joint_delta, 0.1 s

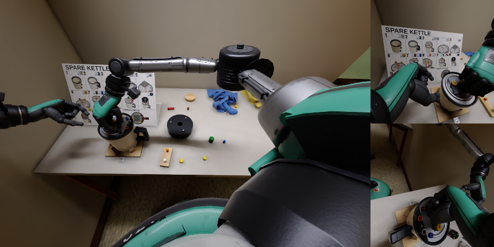R joints 85 28 -91 81 113 -60 -53, 483 13 167, 0 -1 -100, -13 99 -1, 0, tips 13 36 125, 22 52 124, 6 45 76, -10 41 67, -21 40 60. L joints 59 38 -54 67 110 -60 -7, 574 108 182, -34 -62 -70, -87 49 -1, 22, tips 15 -21 124, 15 -72 125, 6 -43 74, -10 -40 66, -21 -39 60. Torso joints 316. Base. Head -32 48. Camera 90 -42 567, 52 -35 -77, -53 -85 3

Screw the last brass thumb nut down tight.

R499497501495500501497500t504507498i496496498m500500500r500500499l500500500 L501498500496501499498501t500500500i500500500m500500500r500500500l500500500 B500500500
